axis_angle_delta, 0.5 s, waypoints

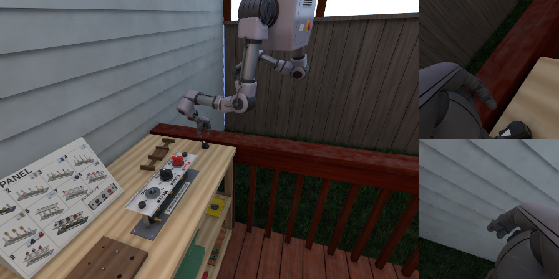R 400 -330 285, 0 0 -100, 100 0 0, 96, tips 15 -12 123, 26 105 124, 5 106 125, -16 106 122, -40 102 103. L 330 211 91, 0 -1 -100, 17 98 -1, 22, tips 15 -21 124, 23 -72 126, 5 -44 74, -11 -40 66, -27 -38 59. Base. Camera -384 1082 686, 53 -69 -49, -80 -59 -4

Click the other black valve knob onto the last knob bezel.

right position: 0.0 0.0 0.0; rotation: 0.97 0.21 0.15 0.1; thumb: 0.0 0.0 0.0
left position: 0.0 0.0 -2.4; rotation: 0.17 -0.12 -0.98 2.4; gripper: 2.2; thumb: 0.0 0.0 0.0; index: 0.0 0.0 0.0; middle: 0.0 0.0 0.0; ring: 0.0 0.0 0.0; little: 0.0 0.0 0.0
base: 0.0 0.0 0.0
